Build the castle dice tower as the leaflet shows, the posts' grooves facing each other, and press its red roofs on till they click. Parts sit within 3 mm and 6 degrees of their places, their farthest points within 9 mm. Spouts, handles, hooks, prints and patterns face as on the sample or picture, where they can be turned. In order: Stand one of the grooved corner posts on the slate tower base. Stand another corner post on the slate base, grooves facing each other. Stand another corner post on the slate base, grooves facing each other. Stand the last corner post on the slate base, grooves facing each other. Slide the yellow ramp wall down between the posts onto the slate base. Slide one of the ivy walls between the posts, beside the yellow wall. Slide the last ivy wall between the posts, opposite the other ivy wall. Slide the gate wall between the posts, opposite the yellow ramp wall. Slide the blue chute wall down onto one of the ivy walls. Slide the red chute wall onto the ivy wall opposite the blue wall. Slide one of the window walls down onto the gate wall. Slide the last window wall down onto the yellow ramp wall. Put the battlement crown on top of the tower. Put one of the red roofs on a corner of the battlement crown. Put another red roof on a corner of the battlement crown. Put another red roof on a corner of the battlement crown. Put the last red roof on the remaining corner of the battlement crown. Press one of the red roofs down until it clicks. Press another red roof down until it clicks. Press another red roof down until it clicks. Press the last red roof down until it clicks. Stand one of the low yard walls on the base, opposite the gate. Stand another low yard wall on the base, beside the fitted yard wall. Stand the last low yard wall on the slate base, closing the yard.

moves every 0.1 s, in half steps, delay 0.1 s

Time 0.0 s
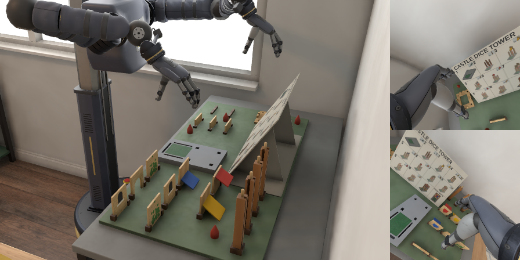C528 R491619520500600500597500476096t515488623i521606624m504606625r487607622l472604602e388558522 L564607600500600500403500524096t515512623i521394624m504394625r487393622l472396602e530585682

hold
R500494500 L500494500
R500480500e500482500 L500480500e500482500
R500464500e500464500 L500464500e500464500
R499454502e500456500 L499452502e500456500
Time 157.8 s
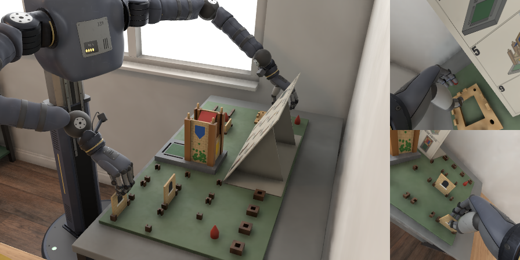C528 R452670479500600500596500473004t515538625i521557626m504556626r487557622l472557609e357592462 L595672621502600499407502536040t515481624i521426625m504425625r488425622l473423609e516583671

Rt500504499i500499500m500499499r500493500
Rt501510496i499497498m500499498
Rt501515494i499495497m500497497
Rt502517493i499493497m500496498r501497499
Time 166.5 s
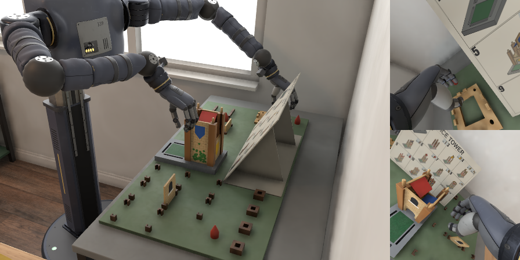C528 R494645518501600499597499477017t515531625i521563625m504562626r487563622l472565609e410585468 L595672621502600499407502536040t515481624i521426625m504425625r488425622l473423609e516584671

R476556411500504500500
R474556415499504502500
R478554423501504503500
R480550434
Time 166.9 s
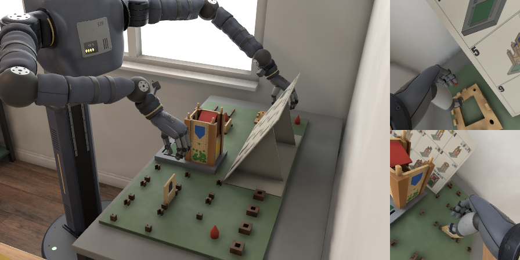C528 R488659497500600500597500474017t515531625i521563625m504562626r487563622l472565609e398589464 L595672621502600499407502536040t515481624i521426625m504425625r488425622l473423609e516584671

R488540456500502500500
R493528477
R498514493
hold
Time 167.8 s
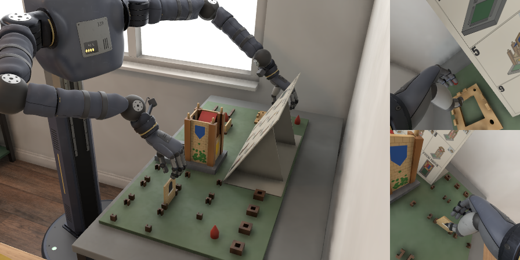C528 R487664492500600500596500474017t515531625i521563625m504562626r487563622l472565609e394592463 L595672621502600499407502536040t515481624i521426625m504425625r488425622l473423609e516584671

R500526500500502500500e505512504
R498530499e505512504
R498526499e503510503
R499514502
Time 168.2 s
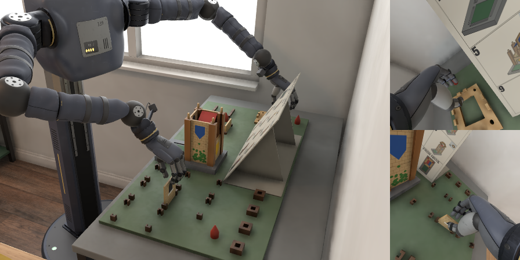C528 R487670492500600500596500473017t515531625i521563625m504562626r487563622l472565609e395595464 L595672621502600499407502536040t515481624i521426625m504425625r488425622l473423609e516583671

hold
R500500500
Rt500506500i500496500m500495500r500495500l501495500
Rt500507500i500495500m500494500r500494500l501494500
Rt500507500i500495500m500494500r500494500l500494500
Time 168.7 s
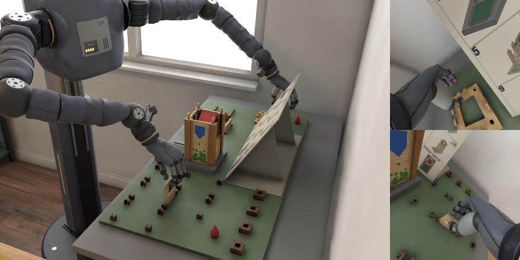C528 R487670492500600500596500473012t515534625i521561625m504560626r487561622l472562609e395595464 L595672621502600499407502536040t515481624i521426625m504425625r488425622l473423609e516583671

Rt500506500i500495500m500494500r500494500l500494500
Rt500506500i500495500m500494500r500494500l500494500
Rt500505498i500499499m500499499r500495499l500495500
Rt501511496i500497498m500499498
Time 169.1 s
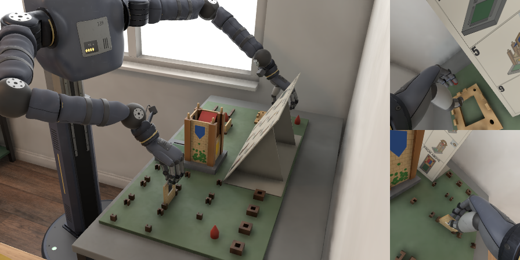C528 R487670492500600500596500473003t515538626i521556626m504554627r487553622l472555610e395595464 L595672621502600499407502536040t515481624i521426625m504425625r488425622l473423609e516583671

Rt501516493i499494497m500497497
Rt501517494i499492498m500496498
Rt501515494i499492497r501497499
hold
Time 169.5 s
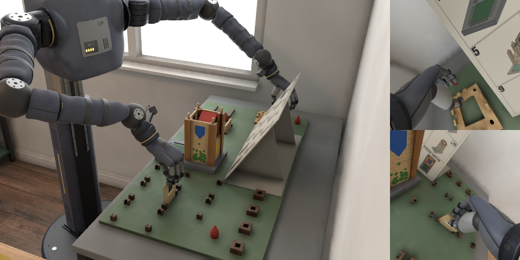C528 R487670492500600500596500473001t515540624i521557626m504555625r487553622l472553610e395595464 L595672621502600499407502536040t515481624i521426625m504425625r488425622l473423609e516583671

Rm501495498
hold
R500496500
R500482500
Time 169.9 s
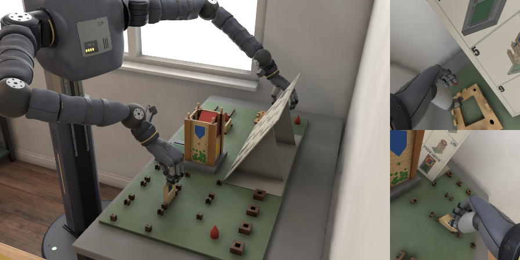C528 R487670492500600500596500473001t515539624i520556625m504555625r488553622l472553610e395595464 L595672621502600499407502536040t515481624i521426625m504425625r488425622l473423609e516583671

R499464502
R504444508
R510428514
R521422531498498499500e523458500
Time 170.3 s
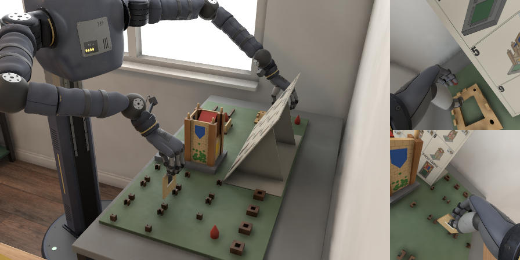C528 R488659494500600500596500473001t516540624i520557625m504555625r488552622l472553610e395590463 L595672621502600499407502536040t515481624i521426625m504425625r488425622l473423609e516583671

R532424547e544462509
R542426557500498500500e552464514
R546426562500496500500e557464518
R546426564e562464523 Le500500500
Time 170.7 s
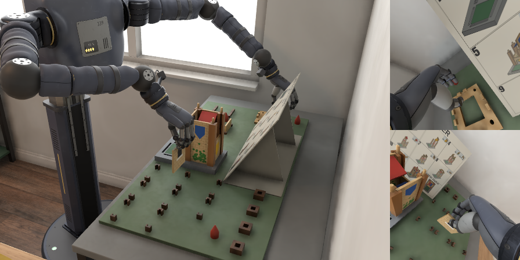C528 R497642506501600500597499475001t516540624i520557625m504555625r488552622l472553610e406581466 L595672621502600499407502536040t515481624i521426625m504425625r488425622l473423609e516584672

R544424564501498498500e560462529
R544424562499498497500e560458533
R544428564499496497500e559462537
R549432567e563466545
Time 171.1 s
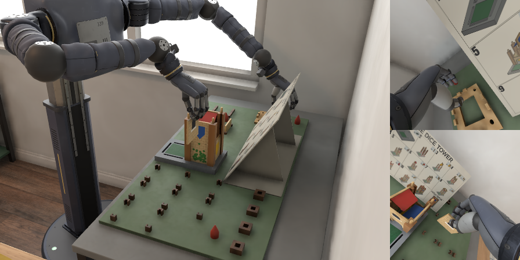C528 R506625520502600499597498477001t516540624i520557625m504555625r488552622l472553610e420572473 L595672621502600499407502536040t515481624i521426625m504425625r488425622l473423609e516583671

R552438571501498498500e565466552
R556456576499496497500
R557476581499496497500
R551498574
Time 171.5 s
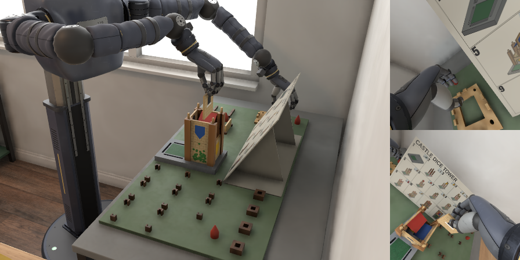C528 R519615537503600499598497479001t516540624i520557625m504555625r488552622l472553610e434567486 L595672621502600499407502536040t515481624i521426625m504425625r488425622l473423609e516583671

R541516559501498498500
R523526531
R506528508e508506509
R498518499e500502500
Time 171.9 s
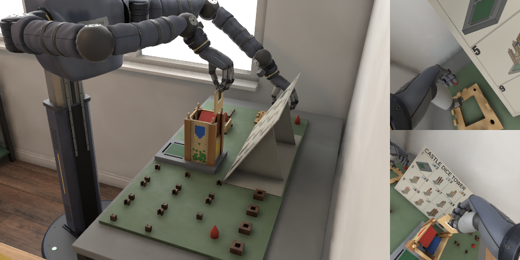C528 R524620546503600499598496480001t516540624i520557625m504555625r488552622l472553610e440570494 L595672621502600499407502536040t515481624i521426625m504425625r488425622l473423609e516583671

hold
hold
hold
Rt500514495m500496498
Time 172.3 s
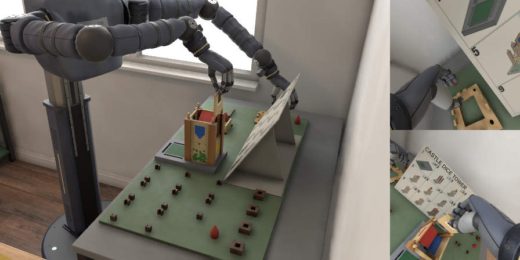C528 R524621546504600499598496480001t516540624i520557625m504555625r488552622l472553610e440570494 L595672621502600499407502536040t515481624i521426625m504425625r488425622l473423609e516583671

hold
hold
hold
R501508498499498502500
R503514499
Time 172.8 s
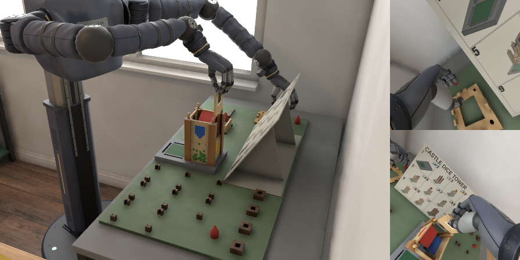C528 R524622545503600499598497481001t516540624i520557625m504554625r488552622l472553610e440570494 L595672621502600499407502536040t515481624i521426625m504425625r488425622l473423609e516583671

R500516500
R500512500
R498508499
R498506499
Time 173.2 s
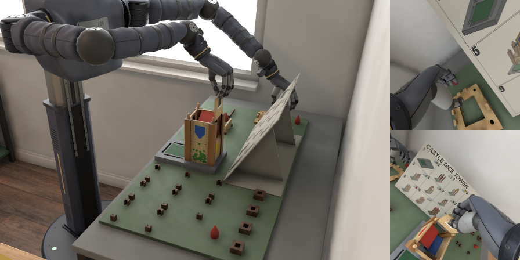C528 R524624545503600499598497481001t516540624i520557625m504554625r488552622l472553610e441572494 L595672621502600499407502536040t515481624i521426625m504425625r488425622l473423609e516583671

R500504500
R500504500
R500504500
R498504499
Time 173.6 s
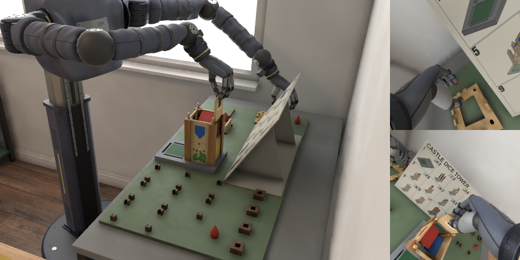C528 R524625546503600499598497481001t516540624i520557625m504554625r488552622l472553610e441573494 L595672621502600499407502536040t515481624i521426625m504425625r488425622l473423609e516583671

R498504499
R498504499
hold
Rt499514495
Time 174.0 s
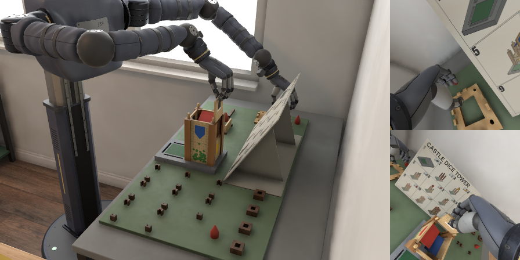C528 R524626545503600499598497481001t516540624i520557625m504554625r488552622l472553610e441573494 L595672621502600499407502536040t515481624i521426625m504425625r488425622l473423609e516583671

R500500500
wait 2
R500516500
R500532500
R498546499499498502500
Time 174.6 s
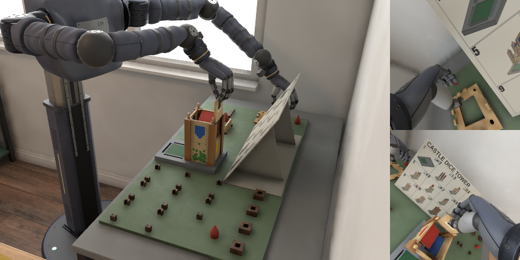C528 R524629545503600499598497481001t515540624i520557625m504554625r488552622l472553610e441575494 L595672621502600499407502536040t515481624i521426625m504425625r488425622l473423609e516583671

R498552499
R500554500
R500552500e502526505
R498540499e501514503
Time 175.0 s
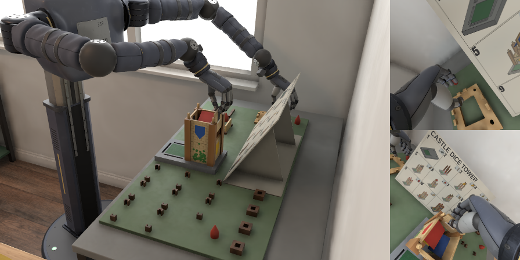C528 R524642545502600498598498482001t515540624i520557625m504554625r488552622l472553610e441582494 L595672621502600499407502536040t515481624i521426625m504425625r488425622l473423609e516583671

R498526499t499511497i500494498m500497499r500499500
Rt500504499i500498499m500499499
Rt500499500i500501500m500501500r500501500l500501500
Rt500498500i500502500m500502500r500502500l500503500
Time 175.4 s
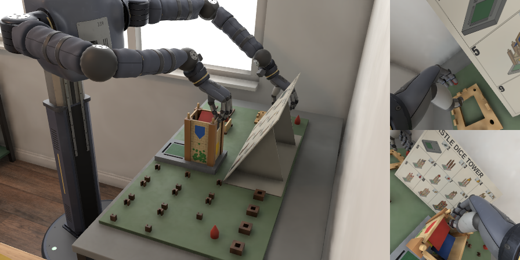C528 R524645545502600498598498482003t515539625i520558625m504555625r488552622l472553610e441583495 L595672621502600499407502536040t515481624i521426625m504425625r488425622l473423609e516583671

R500500500t500497500i500503500m500503500r500504500l500504500
Rt500496500i500504500m500504500r500505500l500505500
Rt500494500i500504500m500506500r500508499l500506500
Ri500501500m500504500r500507500l500506500
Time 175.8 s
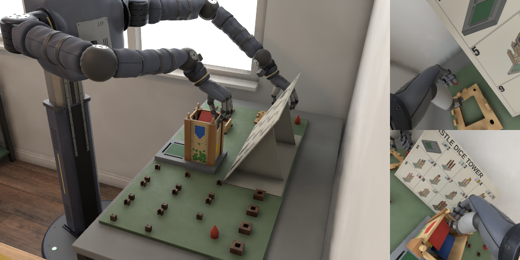C528 R524645545502600498598498482010t515535625i521562625m504559625r488557622l472558609e441583495 L595672621502600499407502536040t515481624i521426625m504425625r488425622l473423609e516583671

Rr500505500l500506500
hold
hold
hold
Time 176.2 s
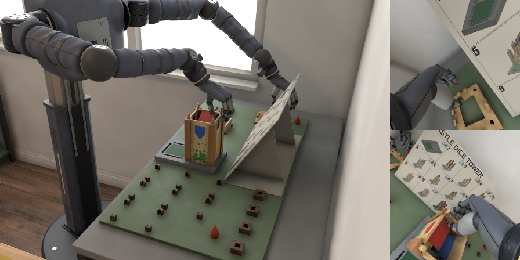C528 R524645545502600498598498482016t515531625i520562625m504562625r488563622l472565609e441583495 L595672621502600499407502536040t515481624i521426625m504425625r488425622l473423609e516583671

R498482499 L500516500
R499462497 L500532500
R499446489 L498534499
R498440476500502500500t500497500i501503500m500503500r500503500l500503500 L498528499
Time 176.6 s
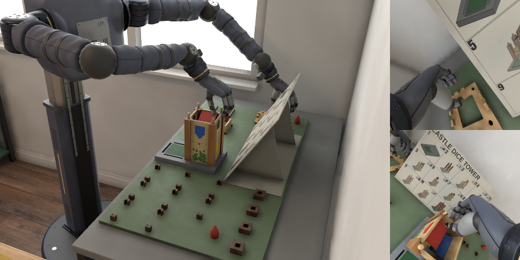C528 R524638545502600498598498482016t515531625i520562625m504562625r488563622l472565609e441580493 L595677621502600499407502536040t515481624i521426625m504425625r488425622l473423609e517585669

R496460444500504500500t500491500i501509500m500509500r500509500l500509500 L500516500
R494488413500506500500i500509500e466490459
R491512396502508501500m500506500e457498453
R492528394502508501500
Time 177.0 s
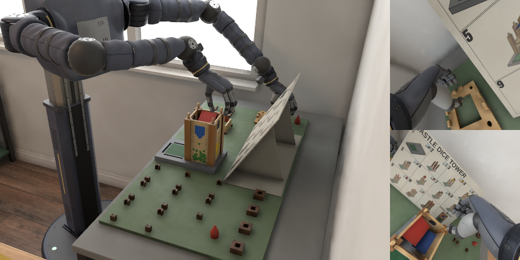C528 R523634528502600499597498478033t515523625i521571625m504571625r488571622l472573610e434577485 L595679621502600499407502536040t515481624i521426625m504425625r488425622l473423609e518586668

R493538398499508502500
R493542403499508502500
R493546403500506500500
R492546400500506500500e468522476
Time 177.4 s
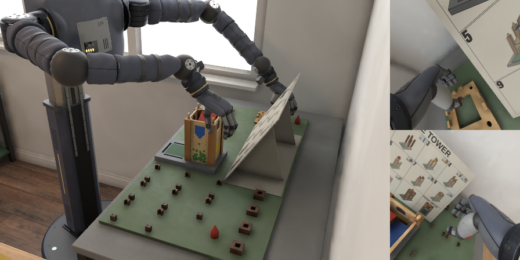C528 R522645503501600499596499472034t515522625i521571625m504571625r488572622l472573609e426583478 L595679621502600499407502536040t515481624i521426625m504425625r488425622l473423609e518586668

R493546398500508500500e472520482
R494546401500508500500e479520487
R493546403500508500500
R493544403500508500500
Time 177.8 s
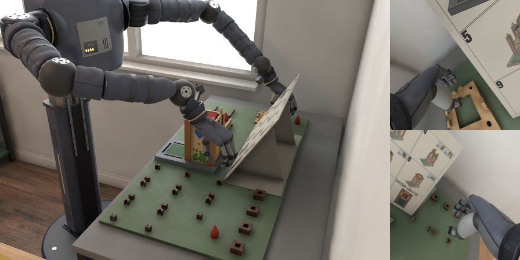C528 R521654483500600499594499467034t515522625i521571625m504572625r488572622l472573609e421587474 L595679621502600499407502536040t515481624i521426625m504425625r488425622l473423609e517586668

R493544403500506500500
R493546403500506500500
R493542409500508500500
R496536420500506500500
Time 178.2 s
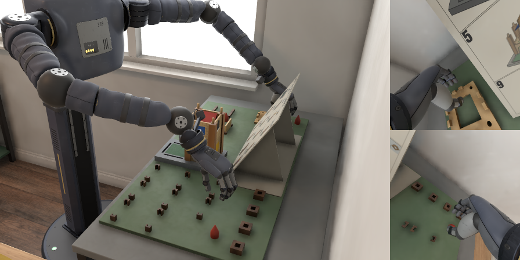C528 R520664462500600500592500462034t515522625i521571625m504572625r488572622l472573609e420594475 L595679621502600499407502536040t515481624i521426625m504425625r488425622l473423609e517586668

R497526442500504500500
R497516465
R499506485
hold
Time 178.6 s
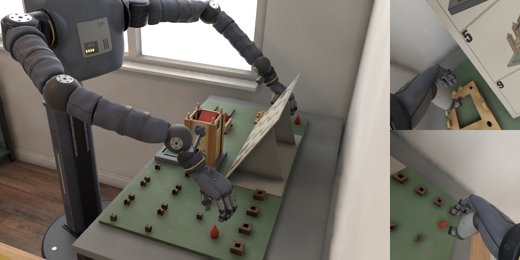C528 R519668453500600500592500460034t515522625i521571625m504572625r488572622l472573609e421598477 L595679621502600499407502536040t515481624i521426625m504425625r488425622l473423609e517586668

R500500500
hold
R500500500500502500500 L500502500
L498510499500498500500
L498518499
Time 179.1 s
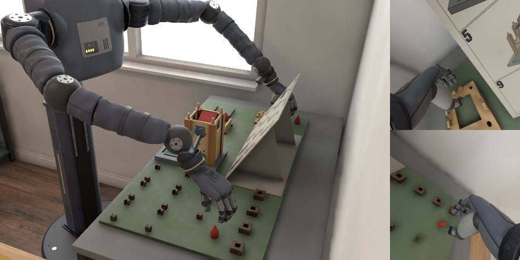C528 R519668452500600500591500459034t515522625i521571625m504572625r488572622l472573609e421598477 L595680621502600499406502535040t515481624i521426625m504425625r488425622l473423609e518587668

L500526500
L500530500
L500526500
L501516503
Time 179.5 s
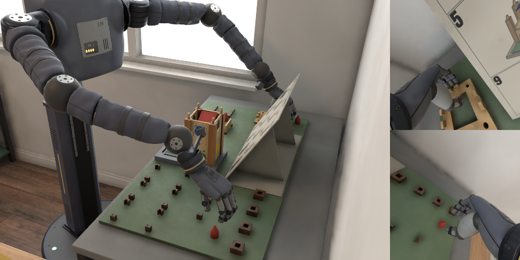C528 R519668452500600500591500459034t515522625i521571625m504572625r488572622l472573609e421598477 L595686621502600499406502535040t515481624i521426625m504425625r488425622l473423609e519590665

L498508499
hold
L500502500
Lt501497500i500504500m500504500r500504500l500503500
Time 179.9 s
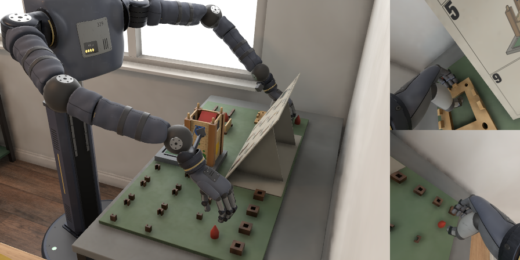C528 R519668452500600500591500459034t515522625i521571625m504572625r488572622l472573609e421597477 L595687621502600499406502535040t514480624i521426625m504426625r488425622l473423609e519590665

Lt501496500i500505500m500505500r500505500l500504500
Li500505500m500505500r500505500l500504500
Li500505500m500505500r500505500l500504500
Lt500496500i500505500m500505500r500505500l500505500
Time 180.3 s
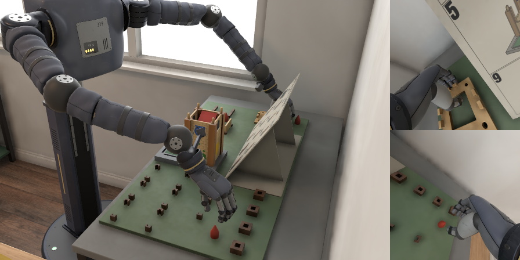C528 R519668453500600500591500459034t515522625i521571625m504572625r488572622l472573609e422598477 L595687621502600499406502535033t515479624i521432625m504431625r488431622l473427609e519590665

Li500505500m500505500r500505500l500505500
Lt501500500i500505500m500505500r500505500l500505500
Lt501500500i500505500m500505500r500505500l500505500
Li500506500m500505500r500505500l500505500
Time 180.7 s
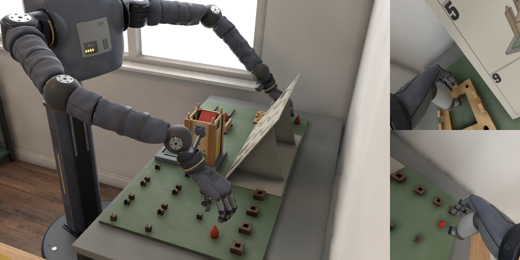C528 R519668452500600500591500459034t515522625i521571625m504572625r488572622l472573609e421598477 L595687621502600499406502535027t514480624i521438626m504438626r488437622l472434609e519590665

Li500506500m500506500r500505500l500506500
Li500502500m500506500r500505500l500506500
Lt501492499i500503499m500501499r500506500l500507500
Lt502481496i500507497m500502498r500502499
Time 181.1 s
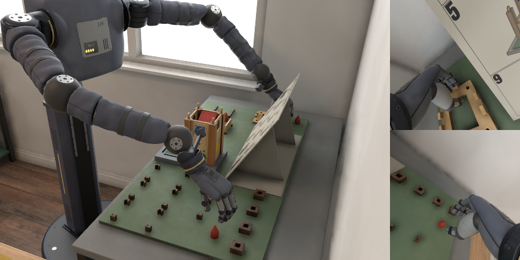C528 R519668452500600500591500459034t515522625i521571625m504572625r488572622l472573609e421598477 L595687621502600499406502535024t515481625i521442626m504442626r487442622l472442609e519590665

Lt503472493i500512495m501504497r500503499
Lt503471492i500513495m501505497r501504498
Lt502471492i499514495m500507498l500502500
hold
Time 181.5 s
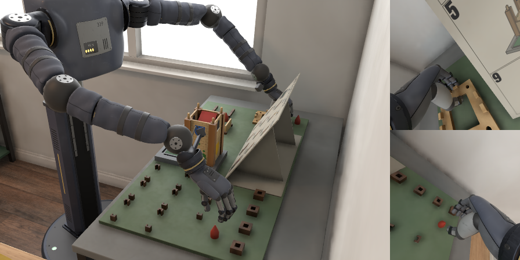C528 R519668453500600500591500459034t515522625i521571625m504572625r488572622l472573609e421597477 L595687621502600499406502535022t515478624i522442625m504441625r488442622l472445609e519590665

hold
Lm501507497
L502500501
L500488500
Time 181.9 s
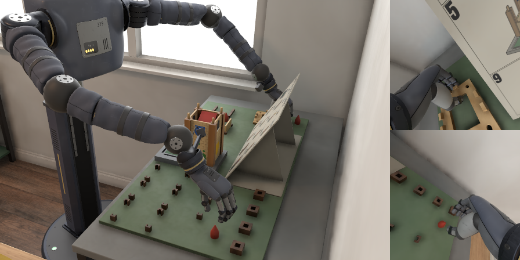C528 R519668452500600500591500459034t515522625i521571625m504572625r488572622l472573609e421598477 L595686621502600499406502535021t516478624i521441626m504442626r488442622l472446609e519590665

L500468500
L499440497e492466523
L496418499e486464533
L493404496e483468538
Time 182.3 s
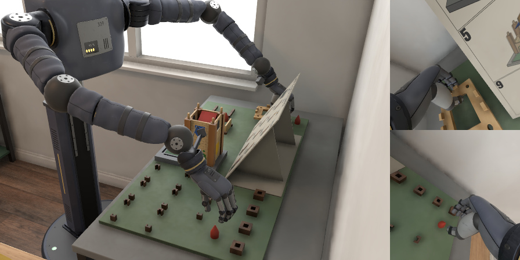C528 R519668452500600500591500459034t515522625i521571625m504572625r488572622l472573609e422597477 L595675621502600499406502535021t516478625i521441626m504442626r488442622l472446609e517584670

L494398494
L494392492
L492392491
L492392491t500472492i499516494
